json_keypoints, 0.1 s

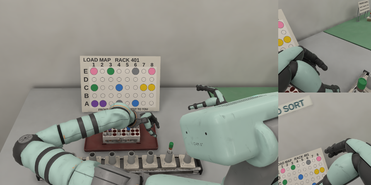R 411 46 392, 30 88 -37, 95 -26 16, 81, tips 13 -10 103, 18 89 104, 3 90 105. L 417 161 194, -8 -62 -78, -99 12 1, 23, tips 13 -15 105, 12 -64 105, 6 -37 62. Camera -219 154 883, 78 10 -62, 17 -98 5
{"right": {"points": [375.6, -60.0, 435.7, 363.5, 58.7, 383.8, 459.4, 32.9, 399.8], "thumb": [12.6, -10.3, 103.3], "index": [17.8, 89.0, 104.3], "middle": [3.4, 89.6, 105.3]}, "left": {"points": [427.5, 235.4, 287.7, 396.0, 163.2, 194.6, 438.8, 158.0, 194.1], "thumb": [12.8, -14.6, 104.6], "index": [12.4, -64.0, 105.5], "middle": [5.5, -36.6, 62.3]}}

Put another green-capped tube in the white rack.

{"right": {"points": [375.7, -59.9, 435.7, 363.5, 58.8, 383.8, 459.4, 33.0, 399.8]}, "left": {"points": [405.5, 196.7, 282.6, 378.9, 122.0, 190.0, 421.8, 119.4, 189.7], "thumb": [12.8, -13.8, 104.0], "middle": [5.6, -36.4, 61.6]}}
